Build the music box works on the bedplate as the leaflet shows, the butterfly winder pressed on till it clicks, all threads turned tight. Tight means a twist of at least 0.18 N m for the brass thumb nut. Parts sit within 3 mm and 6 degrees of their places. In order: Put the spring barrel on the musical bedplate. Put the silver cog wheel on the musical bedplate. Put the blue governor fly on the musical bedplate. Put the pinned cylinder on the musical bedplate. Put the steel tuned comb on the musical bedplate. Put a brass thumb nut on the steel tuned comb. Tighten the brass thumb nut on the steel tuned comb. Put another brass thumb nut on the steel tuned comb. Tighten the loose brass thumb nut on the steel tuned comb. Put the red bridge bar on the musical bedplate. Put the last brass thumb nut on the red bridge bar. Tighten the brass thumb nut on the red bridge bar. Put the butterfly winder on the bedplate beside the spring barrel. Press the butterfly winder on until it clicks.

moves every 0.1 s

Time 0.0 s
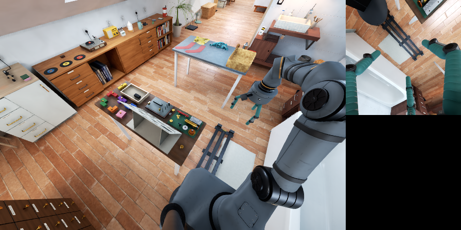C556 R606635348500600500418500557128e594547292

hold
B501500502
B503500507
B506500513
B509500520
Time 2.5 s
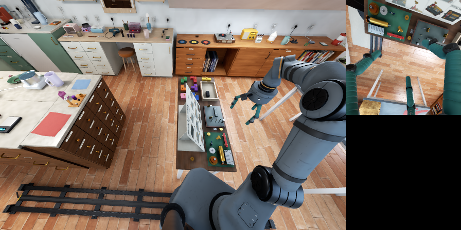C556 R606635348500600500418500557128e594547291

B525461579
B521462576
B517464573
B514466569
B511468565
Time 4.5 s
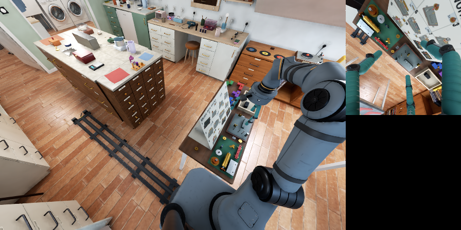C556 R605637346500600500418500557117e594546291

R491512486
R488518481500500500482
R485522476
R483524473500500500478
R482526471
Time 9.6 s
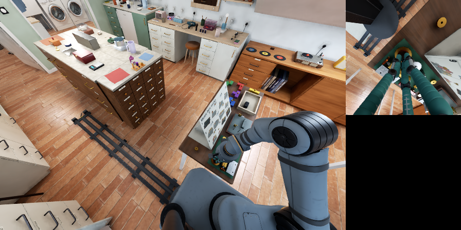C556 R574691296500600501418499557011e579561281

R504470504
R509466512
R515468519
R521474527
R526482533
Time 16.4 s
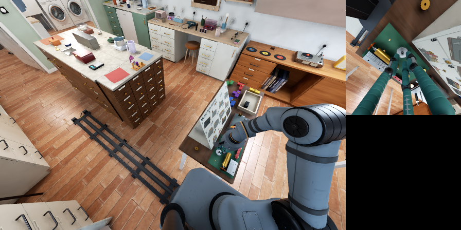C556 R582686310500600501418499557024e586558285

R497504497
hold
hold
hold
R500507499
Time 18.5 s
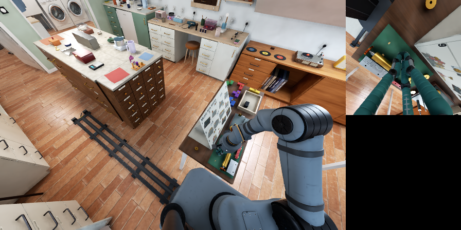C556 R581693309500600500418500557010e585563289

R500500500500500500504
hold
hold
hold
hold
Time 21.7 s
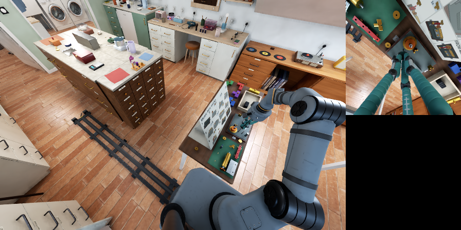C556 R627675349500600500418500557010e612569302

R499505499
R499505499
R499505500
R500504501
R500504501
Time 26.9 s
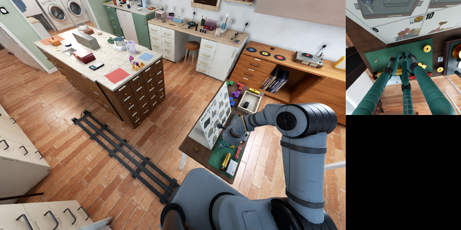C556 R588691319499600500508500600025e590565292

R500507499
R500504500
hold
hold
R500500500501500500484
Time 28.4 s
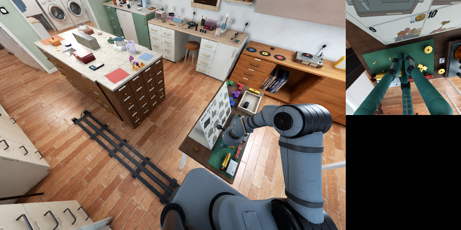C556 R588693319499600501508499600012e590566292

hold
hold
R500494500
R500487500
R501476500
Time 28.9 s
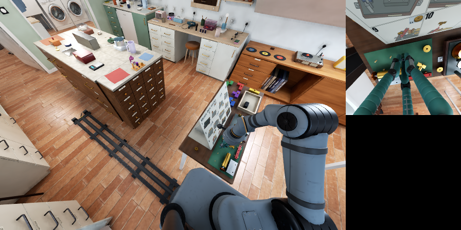C556 R588689319499600501508499600012e590564291

R504469502
R512465507
R520467512
R530473517
R537481522499500499500
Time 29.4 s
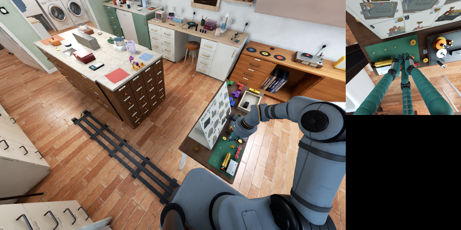C556 R598673325499600501508499600012e596555285

R543491525
R546497527
R547500528
R546502527
R541505524
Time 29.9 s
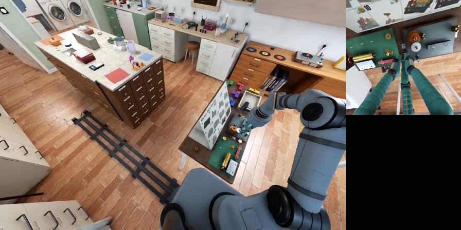C556 R622672339499600500508500600012e608561293

R535507520
R525507515
R517506510e509515506
R509504506e504508502
R504503503e502504502
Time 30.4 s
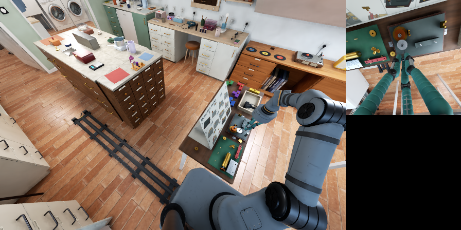C556 R632674345499600501508499600012e615569298

hold
hold
hold
hold
hold
R501501500500499500500
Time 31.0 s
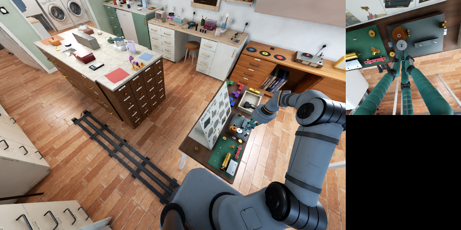C556 R632675346500600501508499600012e615569299

R501503499
R501505499
R500505500
R500505500
R500504500
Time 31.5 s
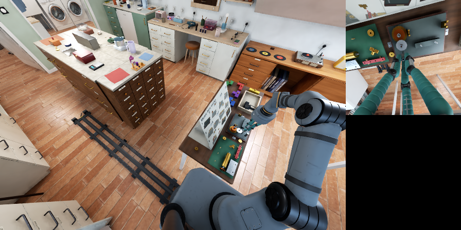C556 R633677345500600501508499600012e615570299

R500503500
hold
hold
hold
R500507500
R500515500
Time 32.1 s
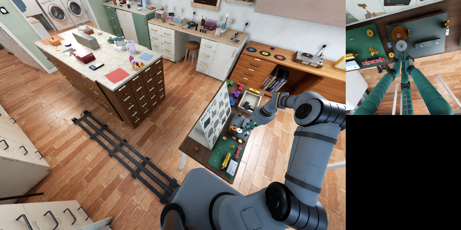C556 R633679346500600501507499600012e616571300

R500519500
R500519500
R500517500
R500513500
R500508500
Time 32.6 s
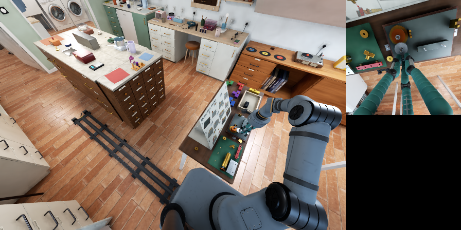C556 R633688346500600501508499600012e617576302

R500504500
hold
hold
R500501500500499500510
R500501500500499500503
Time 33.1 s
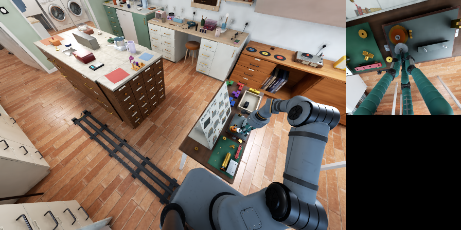C556 R632689346500600501507499600017e617577303

R500497500
R500491500
R499483499500500500506
R498474497499499500500
R493471493499495499517
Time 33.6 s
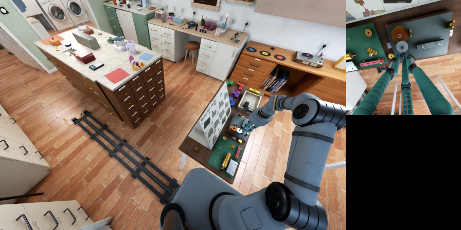C556 R632680345500600501505499600023e615572301

R486475485498490498500
R478482476497485497515
R472491468496480496500
R467501463495476496517
R464508461493474496500
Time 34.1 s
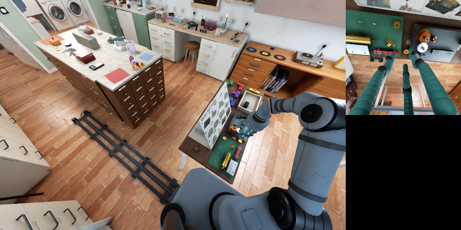C556 R618675329508600496471506595050e606561292

R463511459492473496508e473494489
R463512459492473497500
R464512459492473497500
R464512460492475498500
R467512464492479499500
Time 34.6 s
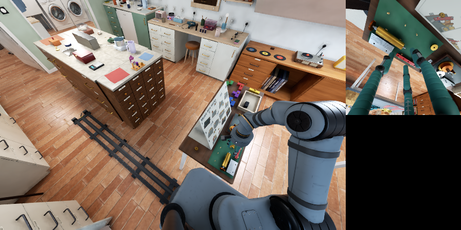C556 R599681307518598489430521569054e590557287

R473513469493483499500
R480513475495488499500
R486511482497493500500
R492508489498497501500
R497505494499499501500
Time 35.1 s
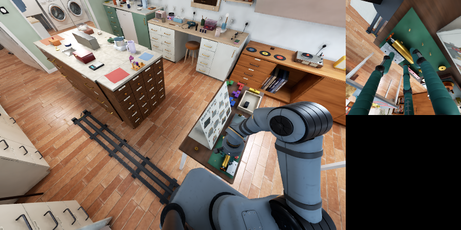C556 R590687297522597486420526555054e580560288

R499503498
hold
hold
hold
R502508498499500500500
R504517496
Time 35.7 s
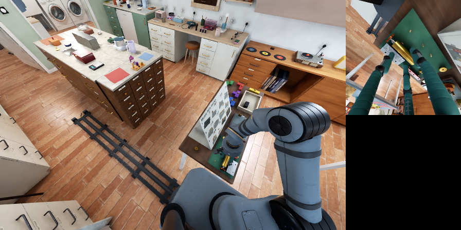C556 R590688297522597486420526554054e580561289

R505520497
R504516498500500501500
R502510498
R501505499
hold
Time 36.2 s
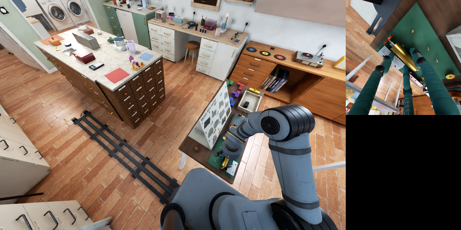C556 R592696295521597485420526554054e580567292

hold
hold
R500500500500500500479
hold
hold
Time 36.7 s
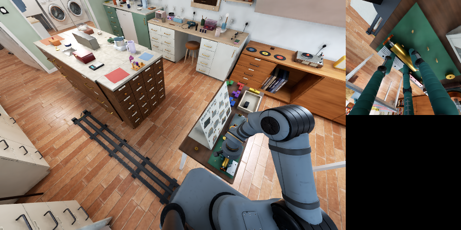C556 R592696295521597485420526554044e580567291

hold
hold
hold
hold
R500500500500500500490
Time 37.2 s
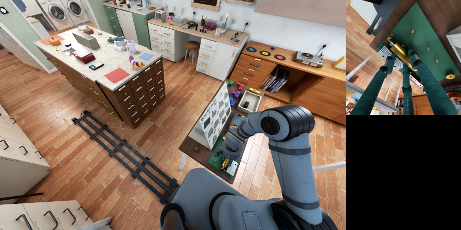C556 R592696295521597485420526554041e580567291

hold
hold
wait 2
R500494500
R500488501
R502480504
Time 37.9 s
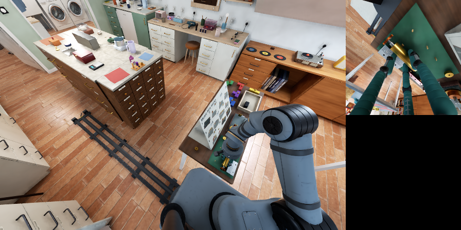C556 R592693295521597485420526554040e581565290

R504475508
R509474516
R514476524
R518482533
R521487539500500499500
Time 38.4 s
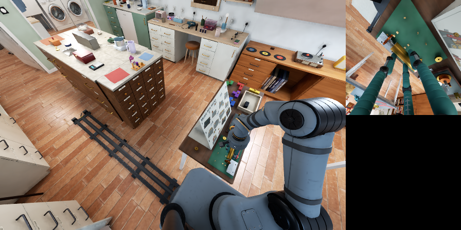C556 R598681306520597485420525554040e587557290

R523491542
R524493544
R524495544
R525495545
R525495545
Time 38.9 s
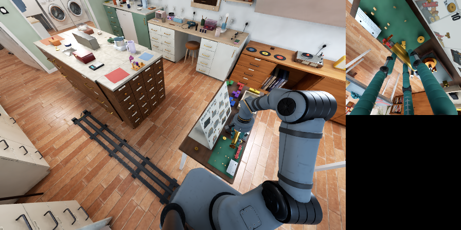C556 R610677329520597484420526554040e594562301

R525495545
R524495545502500499500
R524495545
R524495545
R524497544
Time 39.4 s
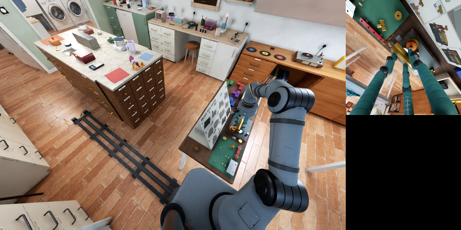C556 R623674353520597485420525555040e599572315

R523503542
R521510538
R516517530
R512521522
R508520515
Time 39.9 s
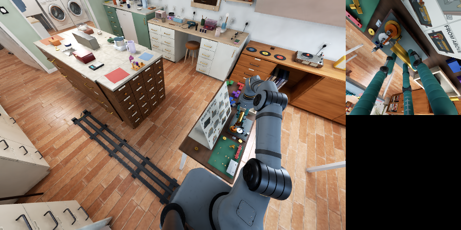C556 R633681370520597485420525555040e602590328

R505516509
R502510504
R501505501
hold
hold
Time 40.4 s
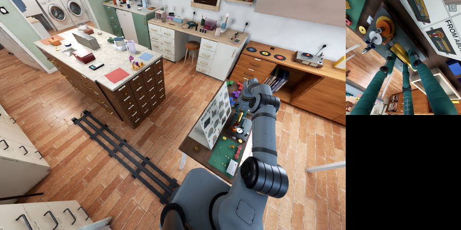C556 R634686373521597486420525555040e602595330

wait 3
R500501500
R500503500
R500505499499500501500
R500505499
R500505500
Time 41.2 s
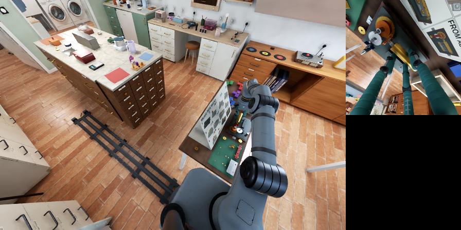C556 R634688373520597485420525555040e602597331

R499504501
R499504500
R500504500
R500504500
R500504500
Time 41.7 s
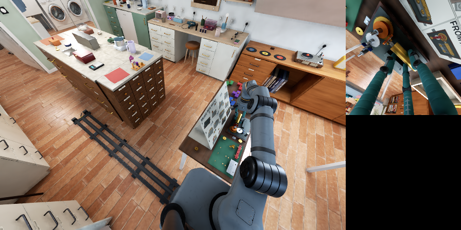C556 R634690373520597485420525555040e602599331

R500503500
hold
R500501500
hold
hold
R500500500
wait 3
R500500500500500500510
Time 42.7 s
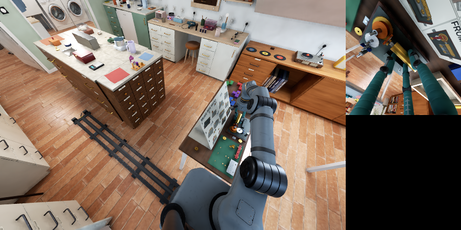C556 R634691373520597485420525555040e602599331

R500500500500500500507
hold
hold
hold
R500496500
R499490500500500500505
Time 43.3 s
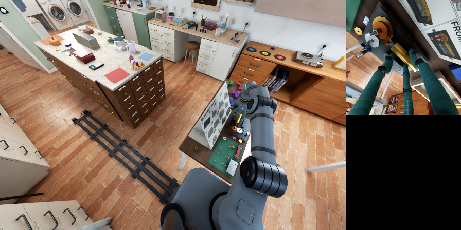C556 R634690373520597485420525555048e602599331

R499480499
R498473496500500500512
R495472488
R490476479501500501513
R486484469501500503500
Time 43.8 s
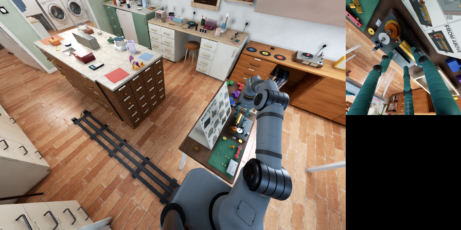C556 R632678368520597486420524555064e602584326

R482492462501500504513
R479501457502500504500
R478507455502500504512
R478509453502501504500
R477510452502501504512
